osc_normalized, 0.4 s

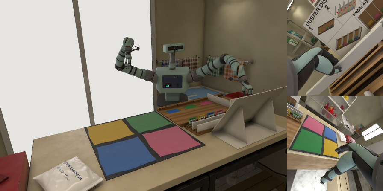R 441 -332 348, 0 0 -100, 100 0 0, 81, tips 13 -10 103, 18 89 104, 3 90 105. L 535 523 123, 1 0 -100, -84 -55 -1, 4, tips 13 -29 105, 18 -45 106, 3 -46 106. Base. Camera 1919 14 589, -94 -15 -31, -15 99 -5

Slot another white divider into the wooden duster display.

[0.000, 0.000, 0.000, 0.000, 0.000, 0.000, -1.00, 0.000, 0.000, 0.000, 0.000, 0.000, 0.000, 0.000, 0.000, 0.000, -0.018, -0.003, 0.008, 0.000, 0.001, -0.021, 1.00, 0.000, 0.000, 0.000, 0.000, 0.000, 0.000, 0.000, 0.000, 0.000, 0.000, 0.000, 0.000]
